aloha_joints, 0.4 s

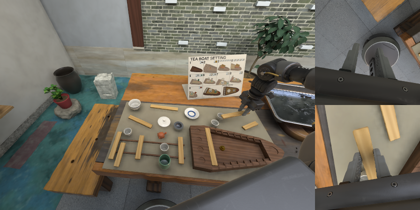R joints 98 72 -121 73 -68 9 8, 430 -662 88, 0 0 -100, -99 11 0, 25. L joints 136 63 -132 125 -79 16 -20, 400 430 260, 0 0 -100, 24 -97 0, 32. Torso joints 743. Base. Head -19 46. Camera 126 -26 660, 66 -22 -72, -32 -95 0
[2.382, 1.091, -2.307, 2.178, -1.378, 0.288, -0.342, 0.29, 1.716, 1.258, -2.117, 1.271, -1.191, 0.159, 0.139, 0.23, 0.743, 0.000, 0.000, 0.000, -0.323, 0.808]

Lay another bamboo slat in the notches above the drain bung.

[2.381, 1.091, -2.307, 2.178, -1.378, 0.287, -0.342, 0.29, 1.754, 1.334, -2.099, 1.562, -1.220, 0.046, 0.020, 0.15, 0.743, 0.000, 0.000, 0.000, -0.324, 0.808]
